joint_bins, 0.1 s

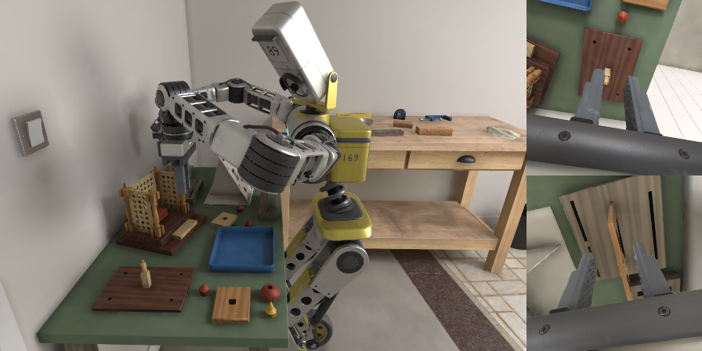R joints 107 33 -112 67 -72 84 -59, 559 -240 198, 0 0 -100, 100 -1 0, 40. L joints 125 65 -101 111 -69 104 46, 371 290 306, 0 0 -100, 3 100 0, 22. Torso joints 366. Base. Camera 171 997 633, 2 -92 -39, -100 -2 0

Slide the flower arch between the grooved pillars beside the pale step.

127 130 128 129 127 126 127 93 128 128 128 128 128 128 128 51 128 128 128 128
